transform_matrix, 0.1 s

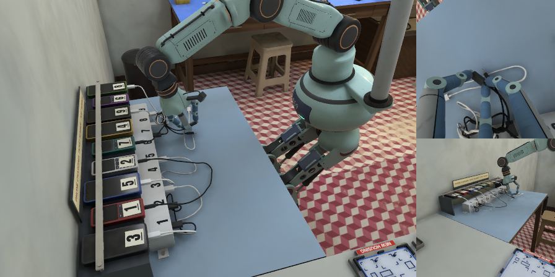R 531 155 42, -33 -5 -94, 78 55 -30, 19, tips 0 -36 147, 7 4 147, -7 4 146. Base. Camera 659 923 672, -18 -73 -66, -97 25 0
matrix: -0.536 0.776 -0.334 0.531 0.832 0.553 -0.049 0.155 0.147 -0.304 -0.941 0.042; gripper: 0.019; thumb: 0.000 -0.036 0.147; index: 0.007 0.004 0.147; middle: -0.007 0.004 0.146
base: 0.000 0.000 0.000

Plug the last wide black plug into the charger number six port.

matrix: -0.533 0.745 -0.400 0.530 0.837 0.535 -0.118 0.155 0.126 -0.398 -0.909 0.044; gripper: 0.016; index: -0.005 0.004 0.141; middle: 0.006 0.003 0.140
